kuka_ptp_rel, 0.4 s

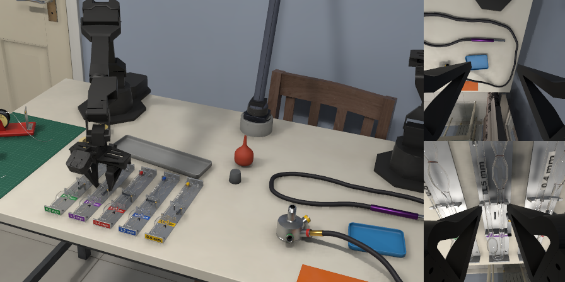R joints 26 30 87 0 63 27, 480 -261 17, 0 0 -100, 1 100 0, 36. L joints 3 -18 90 -4 110 3, 300 472 321, -3 7 -100, -3 100 7, 66. Camera 1476 369 807, -82 -29 -49, -35 94 4

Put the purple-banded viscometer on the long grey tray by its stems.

R: PTP_REL {A1 -0.08, A2 0.04, A3 -0.01, A4 0.25, A5 -0.05, A6 -0.38}
R: GRIP(33.6)
